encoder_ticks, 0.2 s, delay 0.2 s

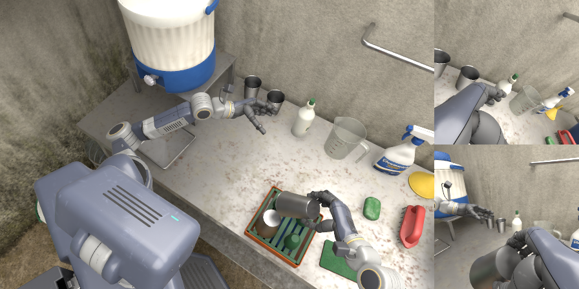R joints 59 80 -71 101 117 -55 11, 461 -77 266, -22 66 -72, 82 53 23, 52, tips 15 14 124, 21 82 125, 3 81 125, -12 74 122, -28 77 109. L joints 73 62 -71 104 69 -45 83, 577 230 238, 42 -84 -34, -85 -50 17, 96, tips 15 13 123, 21 -106 124, 4 -106 125, -13 -107 122, -28 -104 102. Torso joints 564. Base. Camera 107 -138 1009, 30 42 -85, 83 -56 1
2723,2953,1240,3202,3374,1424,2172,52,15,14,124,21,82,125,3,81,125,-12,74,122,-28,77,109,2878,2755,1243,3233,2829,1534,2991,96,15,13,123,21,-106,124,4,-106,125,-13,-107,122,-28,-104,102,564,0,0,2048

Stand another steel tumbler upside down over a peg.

2678,3096,1267,3207,3313,1273,2004,37,17,45,117,20,63,122,4,69,123,-12,74,122,-28,77,109,2811,2857,1242,3100,2648,1432,3157,96,16,13,122,21,-106,124,4,-107,125,-13,-107,122,-28,-104,103,565,0,0,2048
